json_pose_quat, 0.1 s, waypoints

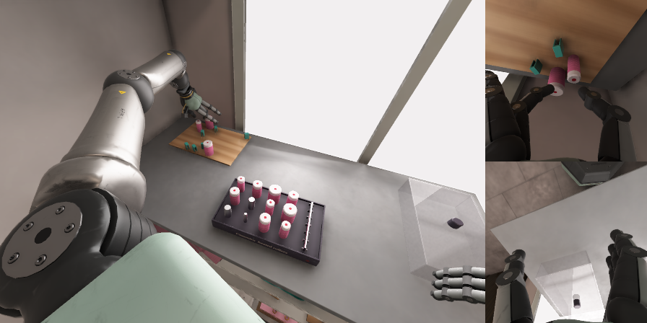R 453 -252 149, 0 0 -100, 0 100 0, 126, tips 0 -75 145, 23 74 147, 0 74 147, -23 74 147. L 611 753 104, 37 15 -92, -40 92 -1, 36, tips 0 28 145, 23 -101 131, 0 -26 147, -23 -102 129. Base. Head 40 44. Camera 118 55 589, 55 47 -69, 65 -76 0
{"right": {"position": [0.453, -0.252, 0.149], "rotation": [0.001, 0.000, -1.000, 0.001], "gripper": 0.126, "thumb": [0.000, -0.075, 0.145], "index": [0.023, 0.074, 0.147], "middle": [0.000, 0.074, 0.147], "ring": [-0.023, 0.074, 0.147]}, "left": {"position": [0.611, 0.753, 0.104], "rotation": [0.202, -0.201, 0.958, 0.037], "gripper": 0.036, "thumb": [0.000, 0.028, 0.145], "index": [0.023, -0.101, 0.131], "middle": [0.000, -0.026, 0.147], "ring": [-0.023, -0.102, 0.129]}, "base": [0.000, 0.000, 0.000], "head": [0.703, 0.761]}

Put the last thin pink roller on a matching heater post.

{"right": {"rotation": [0.001, 0.000, -1.000, 0.000]}, "left": {"position": [0.610, 0.765, 0.102], "rotation": [0.204, -0.211, 0.955, 0.036], "index": [0.023, -0.104, 0.128], "ring": [-0.023, -0.101, 0.130]}, "base": [0.000, 0.000, -0.001], "head": [0.694, 0.763]}
